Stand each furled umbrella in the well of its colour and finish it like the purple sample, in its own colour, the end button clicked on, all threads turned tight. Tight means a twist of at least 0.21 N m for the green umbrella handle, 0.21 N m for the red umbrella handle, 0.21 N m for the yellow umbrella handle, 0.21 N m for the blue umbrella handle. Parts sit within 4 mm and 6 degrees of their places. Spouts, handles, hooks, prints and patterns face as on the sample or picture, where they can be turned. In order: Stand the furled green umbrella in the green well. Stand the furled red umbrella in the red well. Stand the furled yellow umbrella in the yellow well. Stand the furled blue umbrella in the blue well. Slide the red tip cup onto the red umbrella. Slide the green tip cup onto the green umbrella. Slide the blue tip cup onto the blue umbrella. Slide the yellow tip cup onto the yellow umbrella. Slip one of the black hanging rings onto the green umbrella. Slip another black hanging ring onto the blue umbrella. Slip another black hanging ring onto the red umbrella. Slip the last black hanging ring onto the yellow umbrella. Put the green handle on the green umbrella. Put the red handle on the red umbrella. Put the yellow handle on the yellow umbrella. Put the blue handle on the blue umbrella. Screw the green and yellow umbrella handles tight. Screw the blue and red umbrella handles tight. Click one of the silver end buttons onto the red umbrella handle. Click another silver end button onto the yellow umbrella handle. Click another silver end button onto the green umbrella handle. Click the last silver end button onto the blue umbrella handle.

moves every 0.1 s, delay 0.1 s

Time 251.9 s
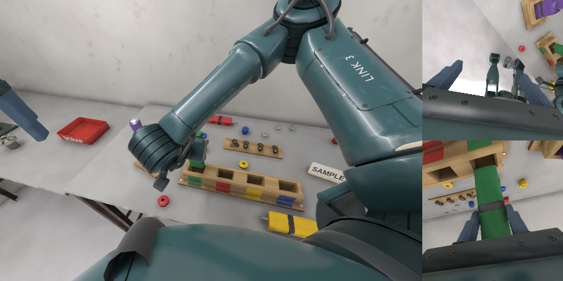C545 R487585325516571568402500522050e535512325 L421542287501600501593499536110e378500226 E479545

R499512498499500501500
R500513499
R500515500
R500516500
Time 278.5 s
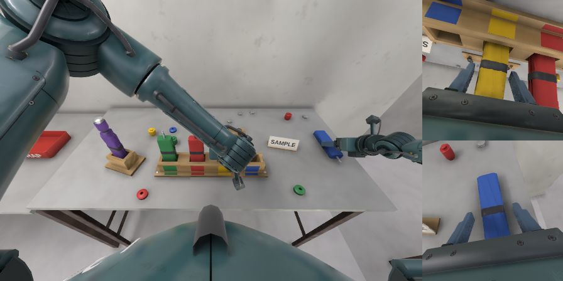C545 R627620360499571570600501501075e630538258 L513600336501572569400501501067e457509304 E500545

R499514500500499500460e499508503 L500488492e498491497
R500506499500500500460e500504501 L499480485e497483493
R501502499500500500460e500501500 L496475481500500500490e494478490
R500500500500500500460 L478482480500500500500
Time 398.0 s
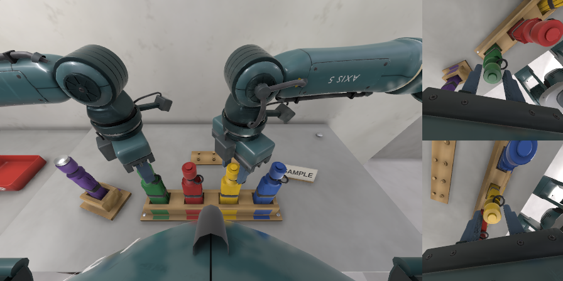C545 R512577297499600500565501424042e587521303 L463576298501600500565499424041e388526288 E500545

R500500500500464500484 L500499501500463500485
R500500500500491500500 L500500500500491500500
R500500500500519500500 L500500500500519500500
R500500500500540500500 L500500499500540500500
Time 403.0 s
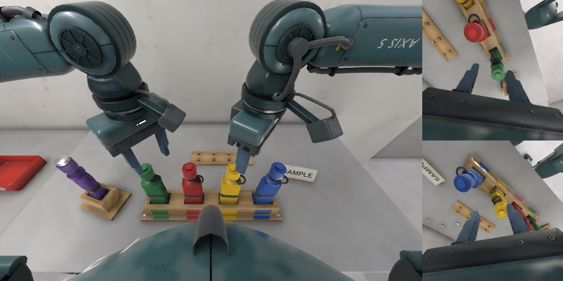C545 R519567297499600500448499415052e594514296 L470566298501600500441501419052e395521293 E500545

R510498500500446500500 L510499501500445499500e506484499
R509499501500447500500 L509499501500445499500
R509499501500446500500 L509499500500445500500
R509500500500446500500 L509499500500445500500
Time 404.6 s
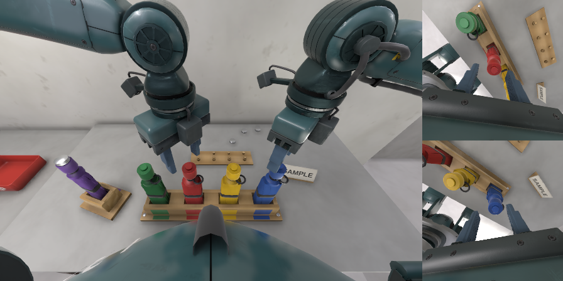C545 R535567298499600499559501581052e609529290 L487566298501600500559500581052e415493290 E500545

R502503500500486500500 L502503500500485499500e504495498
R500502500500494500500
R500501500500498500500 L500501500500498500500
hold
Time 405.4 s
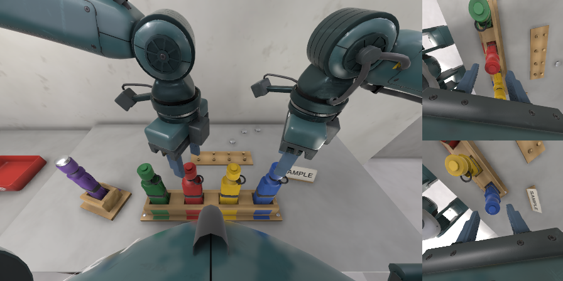C545 R536569298499600499543501590052e610531289 L488568298501600500543500590052e416492289 E500545

R500519499500500500491 L500519500500500500490
R500516499 L500515500
R500510500500500500484 L500509500500500500484
L500504500
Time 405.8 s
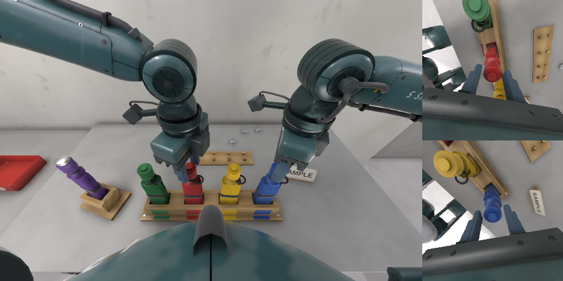C545 R536576297499600499543501590042e611534289 L488575298501600500543500590042e417494292 E500545

R500501500
hold
R500501500500502500500 L500501500500503500500
R500501500500514500495 L500501500500514500500
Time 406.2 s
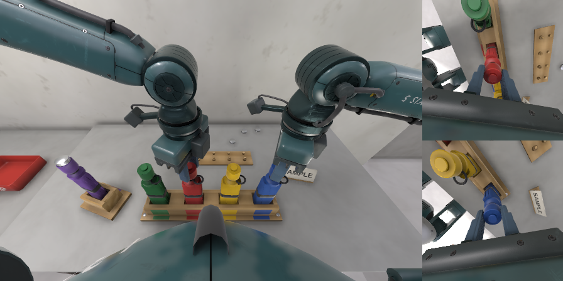C545 R536577297499600499543501590031e611535289 L488576298501600500543500590031e417495292 E500545

R500501500500528500500 L500501500500528499500
R500501500500544500500 L500501500500544499500
R500501501500555500500e501493498 L500501501500555500500e494516508
R500501501500560500500 L500501501500560500500
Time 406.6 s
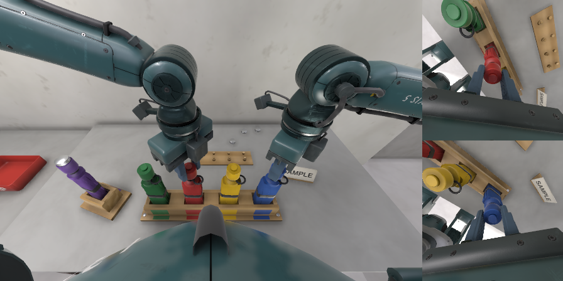C545 R536577297499600499572501569031e611534289 L488576298501600500572499569031e416498294 E500545

R501501500500562500500 L500501501500562500500
R501501500500562500500 L500501501500562500500e496516508
R500501500500562499500 L500501500500562500500
R500501500500563499500e500492499 L501501500500563500500
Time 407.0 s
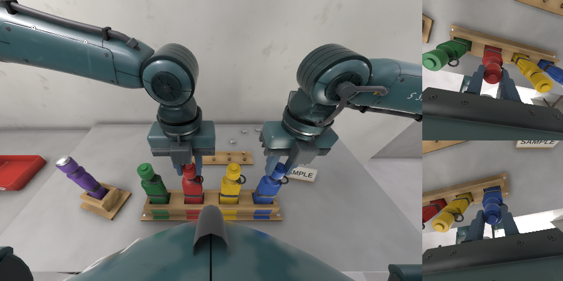C545 R537577297499600499600501491031e611531288 L488576298501600500600499491031e414505298 E500545

R500501500500562499500 L501501500500562500500
R501501500500561500500 L501501500500562500500e498514506
R501501500500561500500 L500501500499562500500
R500501500500561500500e500492498 L500501500499562500500
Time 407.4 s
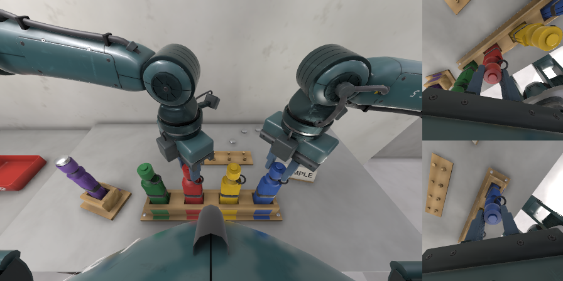C545 R537577297499600499555500417031e612529288 L488576298501600500556500417031e413511300 E500545

R500501500500562499500 L500501500499562499500
R500501500500562500500 L500501500500562499500e499512503
R500501500500561500500 L500501499500561500500
R500501500500562500500e500491498 L500501499500562500500
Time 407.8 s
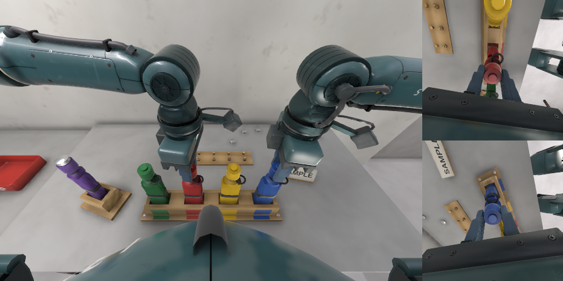C545 R537577297499600500472499404031e612526287 L488576298501600500472500404031e413517302 E500545

R500501500500562500500 L500501500499562500500
R500501500500562500500 L500501500499562500500
R500501500500561500500 L500501500500561500500e500512503
R500501500500562500500 L500501500500562500500
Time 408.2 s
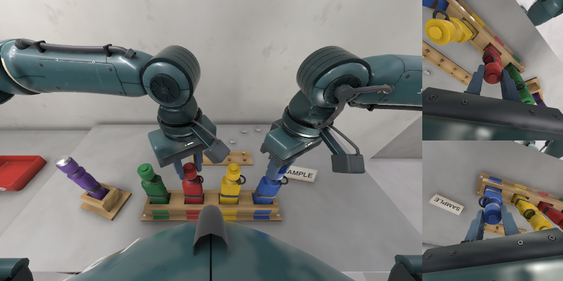C545 R537577297499600500408499460031e612523286 L488576298501600500408501461031e413522304 E500545

R499501500500562500500e499490497 L500501500500562500500e500510503
R499501500500562500500 L500501500500562500500
R500501500500562500500 L500501500500562500500
R500501500500561500500 L499501500500561500500e499508501
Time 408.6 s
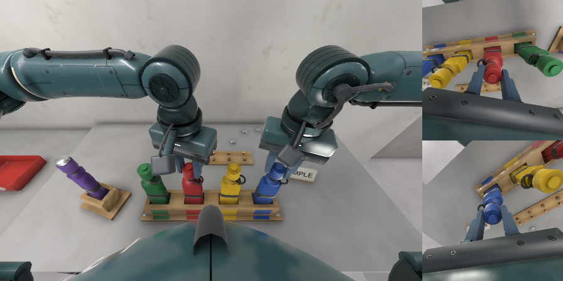C545 R537577297500600500411500546031e611519285 L488576298501600500411501546031e413527305 E500545

R500501501500561500500 L500501500500561500500
R500501501500551500500 L500501500500552500500
R500501501500538500500e499493498 L500501500500538500500
R500501500500522500500 L500501500500521500500
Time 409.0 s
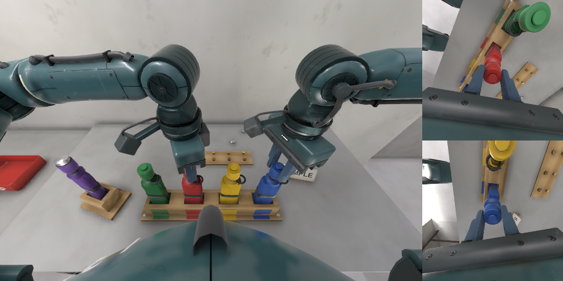C545 R537577297500600499473501596031e611517284 L488576298501600500474500596031e413530306 E500545

L500501500500508500500
hold
hold
R500501501500486500511 L499501501499486500510
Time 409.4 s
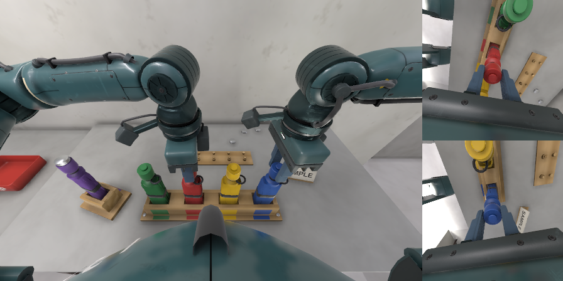C545 R537577297500600499492501600031e611515284 L488576298501600500493500600031e413531306 E500545

R499501501500471501500 L499501501499471500500
R500500501500455501500 L500500501500455500500e497491498
R500499500500445500500 L500500500500445500500
R500500500500439500500e501505502 L500500499500439500500
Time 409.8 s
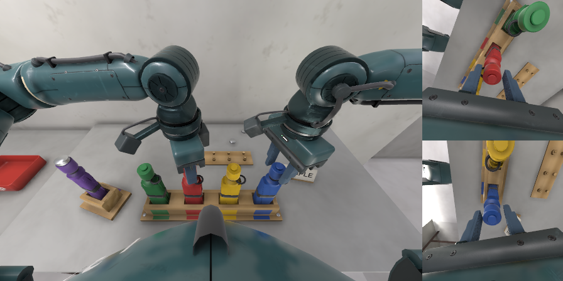C545 R536577297499600499458500591042e611517284 L488576298501600499458501591041e413530305 E500545

R499500500500438500500 L500500500500438500500
R500500500500439500500 L501499500500438500500e500489498
R501500499500438500500 L501500500500438500500
R501500500500439500500 L500500500500439500500e500488497
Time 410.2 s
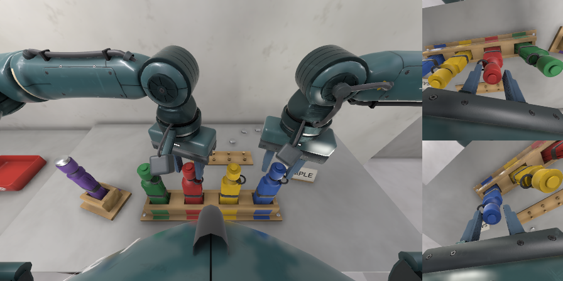C545 R536577297499600499403500526042e611520286 L488576298501600500403502526041e412526304 E500545

R500500500500438501500 L500500500500438500500
R500500500500438500500e500506502 L500500500500438500500
R500501500500438500500 L500500500500438500500e501488497
R500500500500439500500 L500500500500439500500
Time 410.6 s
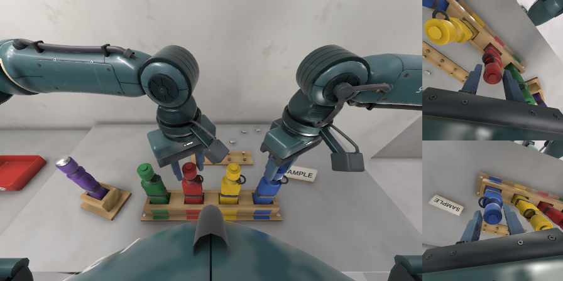C545 R537577297499600499419499442042e611524286 L488576298501600500419501442041e412521303 E500545

R500500500500438500500 L500500501500438500500e501486496
R501500500500438500500 L500500501499439500500
R500500500500438500500e501505501 L500500500499438500500
R500500500500438500500 L500500500500438500500
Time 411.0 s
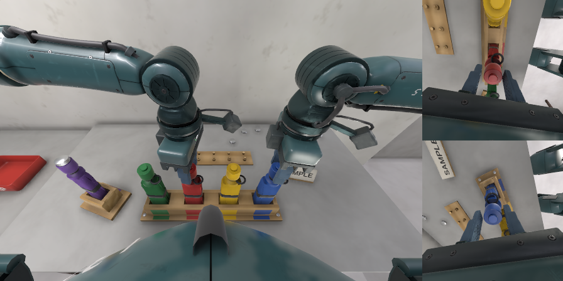C545 R537577297500600499492499400042e611527287 L488576298501600500492500400041e412516302 E500545

R500500500500438500500 L500500500500438500500e502484494
R500501500499439500500 L500500500500439500500
R500500500499438500500e499506502 L500500500500438500500
R500500501500438500500 L500500500500438500500
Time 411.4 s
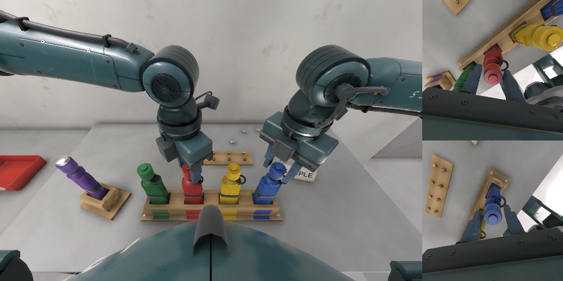C545 R537577297500600499572500430042e611529288 L488576298501600500572499430041e413510300 E500545

R500500501500438500500 L500500500500438500500e503484493
R500501500500439500500 L500500500500440500500
R500500500500438500500e499503501 L500499500500438500500
R499500500500439500500 L499500500500439500500
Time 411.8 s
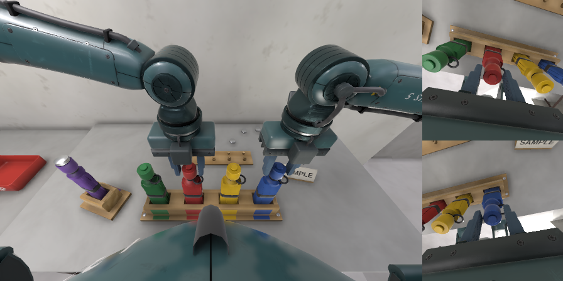C545 R537577298500600500599500512042e611532289 L488576298501600500599499511041e414504297 E500545

R499500500500440500500 L499500500500440500500e505482491
R500500500500450500500 L500500499500450500500
R501500500500464500484 L500500500500464500485
R500500500500491500500 L500500500500491500500
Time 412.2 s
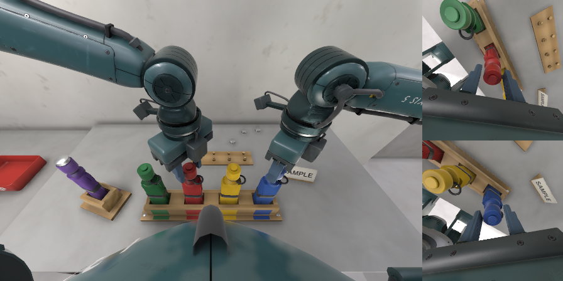C545 R536577298499600500560501580042e611534289 L488576298501600500560500580041e416497294 E500545

R500500500500520500500 L500500500500520500500
R500500500500542500500 L500500500500542500500e496511506
R500500500500555500500e502493498 L500500500500555500500
R500500500500561500500 L500500500500561500500
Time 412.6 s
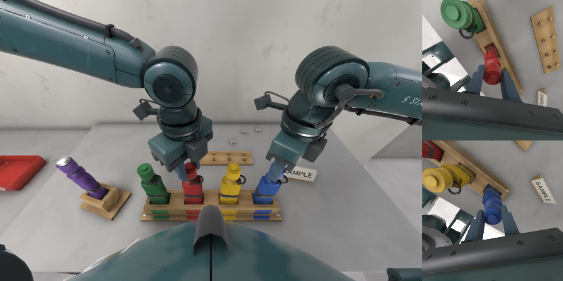C545 R536577298499600500572501570031e611534289 L488576298501600500572500570031e416499295 E500545

R500500500500562500500 L500500500500561500500
R500500500500562500500e501492498 L500500501499561500500e496515507
R500500500500562500500 L501500500499562500500
R501500500500562500500 L501500500500562500500
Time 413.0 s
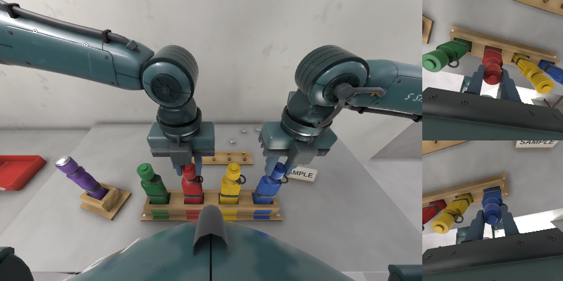C545 R536577297500600499599500490031e611531289 L488576298501600500600499490031e414506298 E500545

R500500500501562500500 L500500500500562500500e498514506
R500500500501561500500 L500500500500561500500
R500500500501562500500e501491497 L500500500500562500500
R500500500500561500500 L500500500500562500500
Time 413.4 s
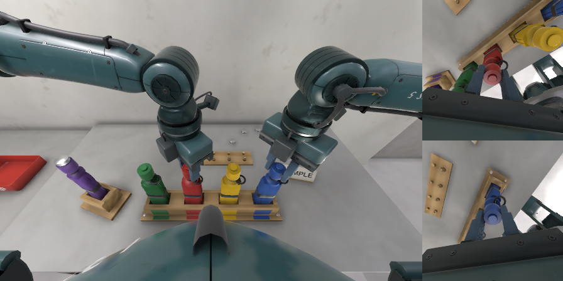C545 R537578297500600499555499417031e611529288 L488577298501600500556499417031e413512301 E500545

R500500500501562500500 L500500500500562500500e499512504
R500500500501562500500 L500500500500562500500
R500500500500562500500 L500500500500562500500
R500500501500562499500e499492498 L500500500500561500500e500512504
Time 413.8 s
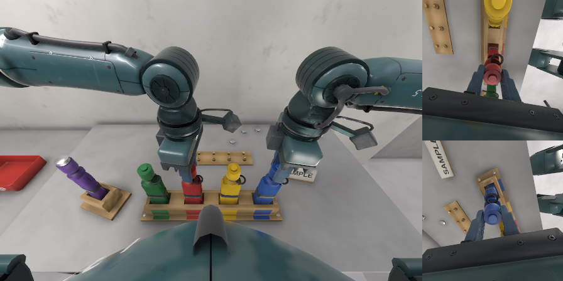C545 R537578297499600499471499404031e612526287 L488577298501600500471500404031e412518302 E500545

R500500501500562499500 L500500500500562500500
R500500500501562499500 L500500499501562500500e500508502
R500500500501562500500 L500500500501562500500
R500500500500562500500e499490497 L500500500500562500500
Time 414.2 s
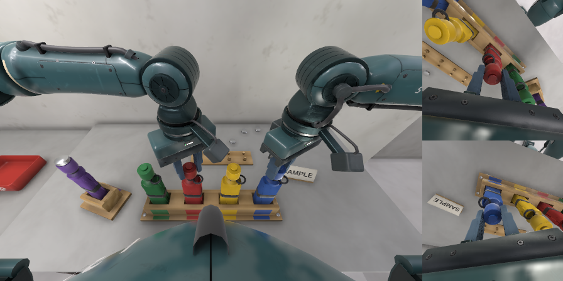C545 R537577297499600499408499461031e612523286 L488576298501600499408501461031e412523304 E500545

R500500501500562499500 L500500501500562500500
R499500501500562499500 L500500500500562500500
R500500500500561500500 L499500500500561499500e500509501
R500500500500562500500 L500500500500562499500
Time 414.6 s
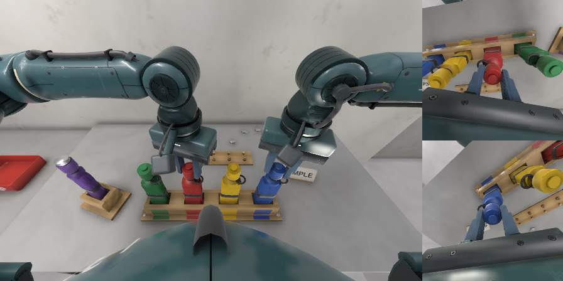C545 R536578297499600499411500546031e611520285 L488576298501600499411501546031e413527305 E500545

R500500500500560500500 L500500500500560499500
R500500500500551500500e498491498 L500500500500552500500
R500500500500539500500 L500500501500540500500
R500500500500522500500 L500500500500522500500
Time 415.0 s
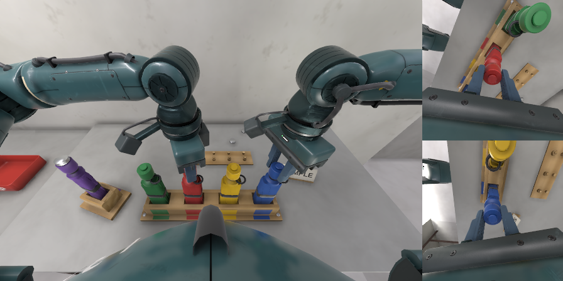C545 R537578297499600500473500596031e611517284 L488576298501600499473501596031e413531305 E500545

hold
L500500500
hold
R500500500500498500511 L500500500500498500510
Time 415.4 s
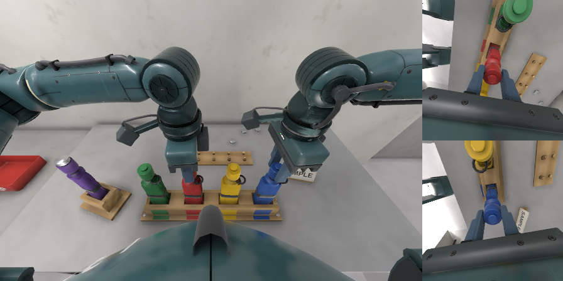C545 R536578297499600500492500600031e611516284 L488577298501600499492501600031e413532306 E500545

R500500500500487500500 L500500500501487499500
R500500499499473500500 L500500500501472499500e499493498
R500500499499456500500 L500500499500456500500
R500500500500445500500 L500500499500445500500
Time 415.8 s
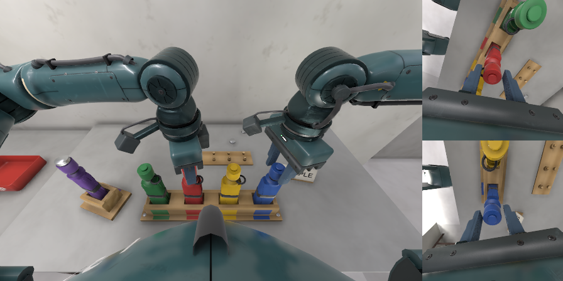C545 R537578297500600499466501594042e611517284 L488577298502600500466501594041e413531305 E500545

R500500500500440500500e501506501 L501500500500441500500e500488499
R500500500500439500500 L500500500500439500500
R500500500500439500500 L500499500500439500500
R501500500500439500500 L500499500500439500500
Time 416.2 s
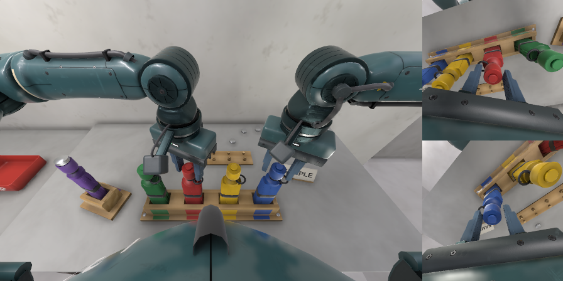C545 R536577297500600499407500537042e611520285 L488576298501600500407501537041e412526305 E500545

R501500500500438500500e501506501 L500500500500437500500e501488498
R500500500500438500500 L500500500500438500500
R500500500500438500500 L500500500499439500500e501488497
R500500500500439500500 L500500501499439500500
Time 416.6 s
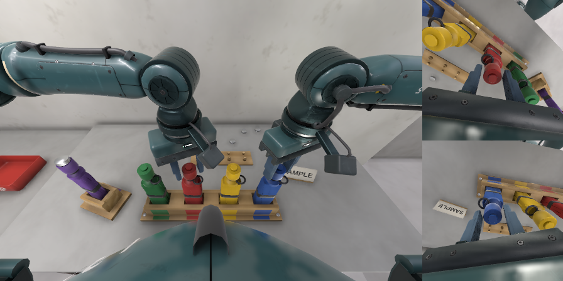C545 R537578297500600499413500452042e611523286 L488576298501600500412501452041e412523304 E500545

R500500500500438500500e501506501 L500500501500438500500
R500500500500438500500 L500499500500438500500e501487496
R500500500500438500500 L500500500500438500500
R500500500499439500500 L501500500500438500500e502486496
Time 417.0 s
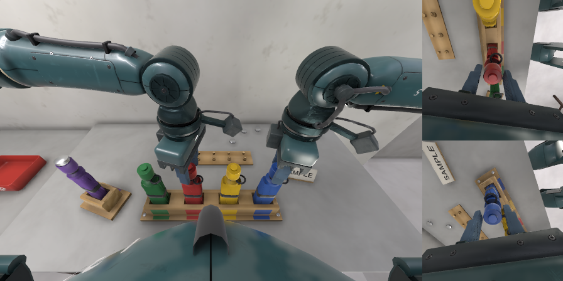C545 R537577297500600500481500402042e611526287 L488576298501600500481500402041e412518302 E500545

R501500500499438500500 L500500500500438500500
R500500500500438500500e500505501 L500499500499438500500e501485494
R500499500500438500500 L500499500499438500500
R500500500500438500500 L500500500500438500500
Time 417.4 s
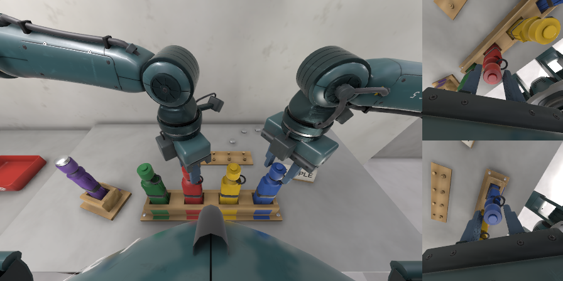C545 R537577297500600500572500430042e611529288 L488576298501600499572499430041e413510300 E500545

R500500501500438500500 L500500500500438500500e502485494
R500500501500438500500 L499500500500438500500
R500500500500438500500e500505501 L500499500500438500500
R500500500500438500500 L500500500500439500500e504483492
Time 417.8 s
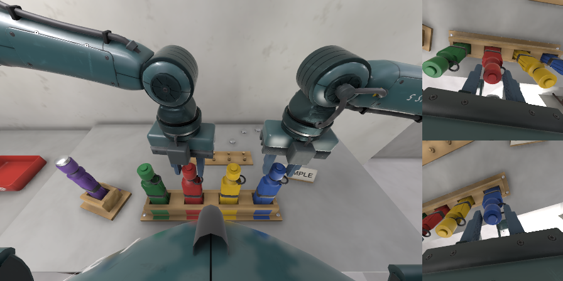C545 R537577297499600500599501511042e611532288 L488576298501600500599499512041e414505297 E500545

R499500500500439500500 L500500500500439500500
R499500500500441500500 L500500500500441500500
R500500500500449500500e499504501 L499500500499449500500e505485492
R500500500500464500484 L500500500500464500485
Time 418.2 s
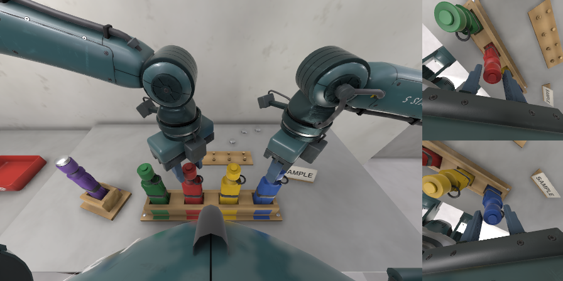C545 R536577297499600500566501575042e611535289 L488576298501600500566499575041e415500295 E500545

R500500500500492500500 L500499500500492500500
R500500500500519500500 L500500499500520500500
R500500500500542500500 L500500500500543500500
R500500500500555500500e501492498 L500500500500555500500e495516508
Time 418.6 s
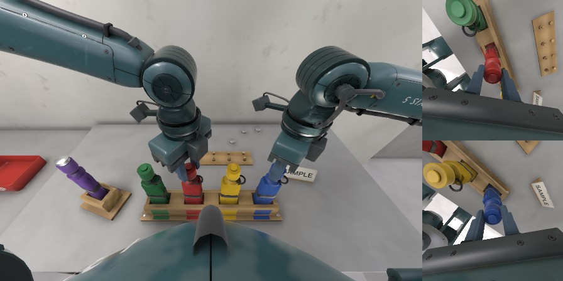C545 R536577297499600500565501576031e611535289 L488576298501600500565499576031e416498294 E500545

R500500500500561500500 L500500501500560500500
R501500500500562500500 L500500501500561499500
R501500500500562500500 L500500500500562499500e496516507
R500500500500562500500 L501500500500562500500
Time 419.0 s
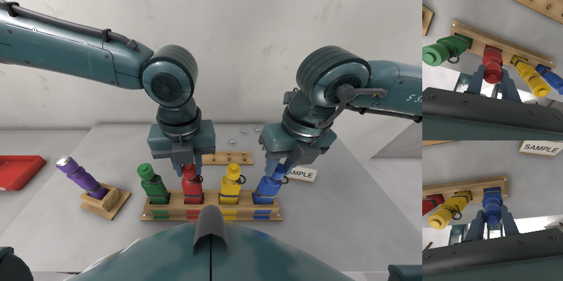C545 R537577297499600500600501501031e611532288 L488576298501600499600499501031e414505297 E500545

R500500500500562500500e501492498 L501500500500562500500
R500500500500561500500 L501500500500561500500
R500500500500562500500 L500500500500562500500e498513505
R500500499500562500500 L500500500500562500500
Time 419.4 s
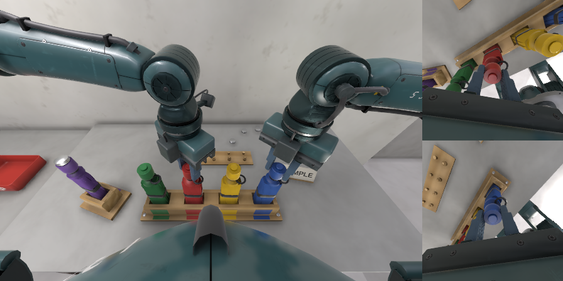C545 R537577297499600500564500423031e611529288 L488576298501600500564499423031e413511300 E500545

R500500499500561500500 L500500500500562500500
R500500500500561500500e500492498 L500500500500561500500e499512504
R500500500500562500500 L500500500500562500500
R500500500500562500500 L500500499500561500500
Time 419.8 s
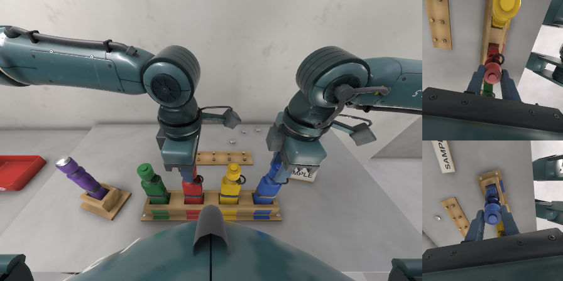C545 R537578297500600499482499402031e611527287 L488576298501600500482500402031e413517302 E500545

R499500500500562500500e500492498 L500500500500562500500e500511503
R499500500500561500500 L500500500500561500500
R499500500500561500500 L500500500500561500500
R500500500500562500500 L500500500500562500500e500511503
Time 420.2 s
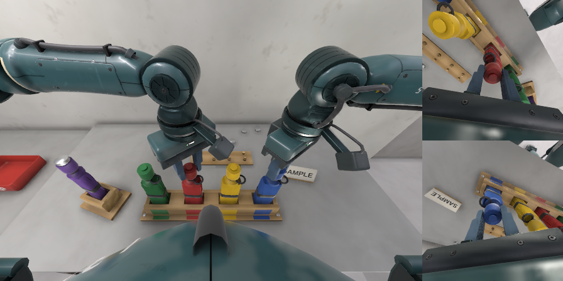C545 R537577297500600499413499451031e611524286 L488576298501600500413501451031e413521304 E500545

R500500500500561500500 L500500500500561500500
R500500500500562500500e498490497 L499500500500562500500
R500500500500561500500 L499500500500561500500
R500500500500562499500 L499500500500562500500e500508501
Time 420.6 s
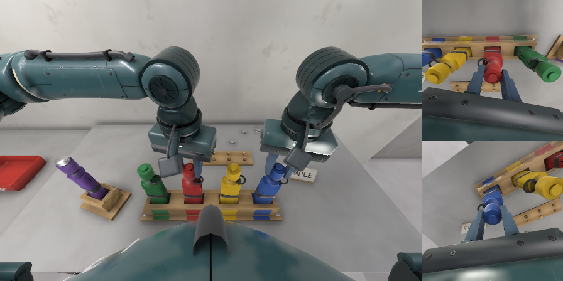C545 R537578297499600499411500545031e611520285 L488576298501600500411501546031e412528305 E500545

R500500501500562499500 L500500500500562500500
R500500501500560500500 L500500500500560500500
R500500500500550500500 L500500500500550500500
R500500500500539500500e499492498 L500500500500539500500e501503500
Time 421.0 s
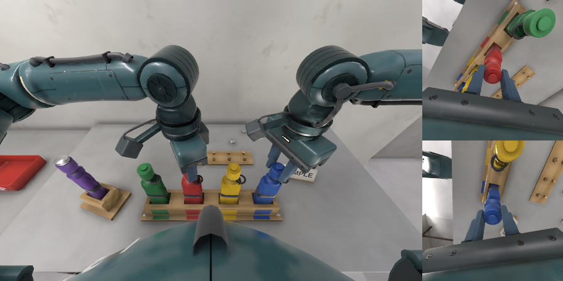C545 R537577297499600499465501594031e611518284 L488576298502600500466501594031e413530305 E500545

R500500500500522500500 L500500500500522500500
R500500500500508500500 L500500500500508500500
hold
hold
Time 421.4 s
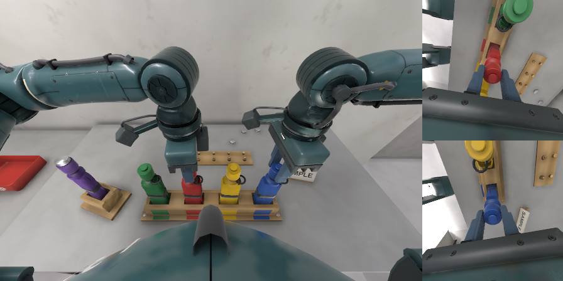C545 R537578297499600499492501600031e611516284 L488576298501600500492501600031e413532306 E500545

R500500500500487499511 L500500500500487500511
R500500500500471499500 L500500500500471500500
R500500500500455500500 L500500499500455500500
R500500500500445500500 L500500499500445500500e500490498
